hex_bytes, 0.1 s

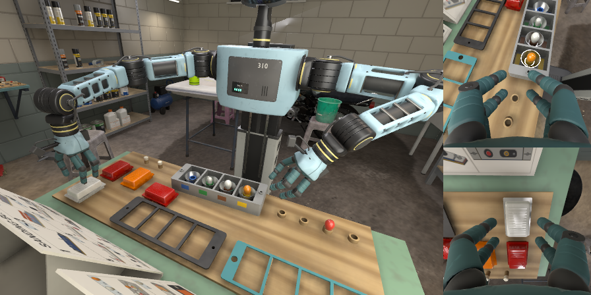R -416 380 525, 0 100 0, -91 0 42, 63, tips 19 -40 131, 19 40 131, -19 40 131, -19 -40 131. L 171 352 459, -61 78 10, 17 0 99, 33, tips 19 25 131, 19 -24 131, -19 -24 131, -19 24 131. Base. Camera 464, 2 47 89, 100 -4 0

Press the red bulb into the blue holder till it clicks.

8008008008008008006E880080080080080080080080080080080080071C79D74C8387FA7C6B53800800800800800800800800800800800800800800800
